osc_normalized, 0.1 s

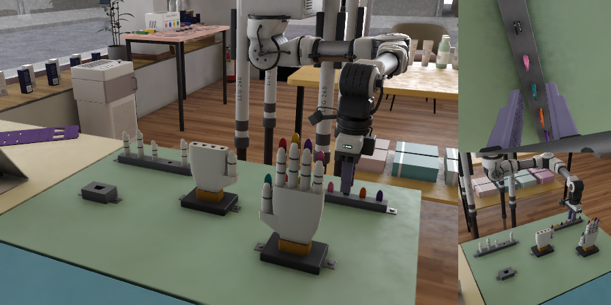R 634 356 47, -1 0 -100, -100 -7 1, 24. Base. Camera 1477 521 459, -82 -44 -38, -47 88 -1

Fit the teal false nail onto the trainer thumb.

[0.000, 0.000, 0.000, 0.000, 0.000, 0.000, 1.00, 0.000, 0.000, 0.000]
